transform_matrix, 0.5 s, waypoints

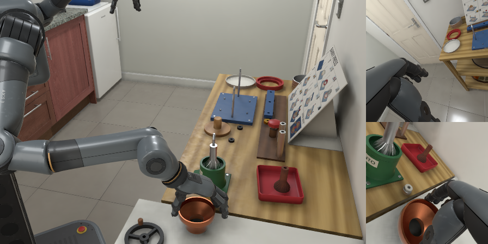R 369 -610 61, 2 0 -100, 96 -30 2, 96, tips 17 -15 121, 28 99 126, 6 108 124, -18 106 121. L 525 303 375, 0 0 -100, -100 0 0, 96, tips 17 13 122, 29 -106 123, 6 -107 125, -18 -107 121. Camera 27 -1182 705, 40 77 -50, 88 -47 -1
right matrix: 0.295 0.955 0.019 0.369 0.955 -0.295 0.000 -0.610 0.005 0.018 -1.000 0.061; gripper: 0.096; thumb: 0.017 -0.015 0.121; index: 0.028 0.099 0.126; middle: 0.006 0.108 0.124; ring: -0.018 0.106 0.121
left matrix: 0.001 -1.000 0.000 0.525 -1.000 -0.001 0.000 0.303 0.000 0.000 -1.000 0.375; gripper: 0.096; thumb: 0.017 0.013 0.122; index: 0.029 -0.106 0.123; middle: 0.006 -0.107 0.125; ring: -0.018 -0.107 0.121

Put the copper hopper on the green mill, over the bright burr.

right matrix: 0.296 0.955 0.018 0.370 0.955 -0.296 0.000 -0.610 0.005 0.018 -1.000 0.061; gripper: 0.089; thumb: 0.017 -0.005 0.124; index: 0.029 0.104 0.125; middle: 0.006 0.097 0.124; ring: -0.017 0.096 0.121
left matrix: 0.001 -1.000 -0.001 0.525 -1.000 -0.001 0.000 0.303 0.000 0.001 -1.000 0.375
